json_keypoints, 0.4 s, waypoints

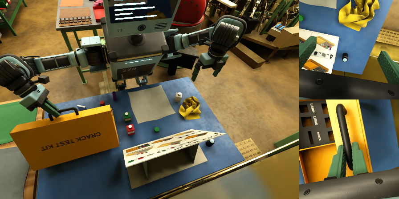R 447 -432 273, 36 42 -83, 92 0 40, 12. L 470 240 339, 0 0 -100, 0 100 0, 110. Base. Camera 864 -199 812, -56 24 -80, 32 95 6
{"right": {"points": [403.4, -482.8, 373.0, 432.5, -432.0, 267.1, 461.6, -432.2, 279.8]}, "left": {"points": [470.1, 240.3, 458.8, 470.1, 305.3, 338.9, 470.1, 175.3, 338.8]}, "base": [0.0, 0.0, 0.000]}

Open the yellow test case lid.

{"right": {"points": [459.3, -482.9, 387.0, 485.7, -432.6, 280.3, 512.9, -432.7, 291.0]}, "left": {"points": [470.5, 240.2, 458.7, 470.4, 305.2, 338.7, 470.5, 175.2, 338.7]}, "base": [-0.1, -0.1, 0.000]}
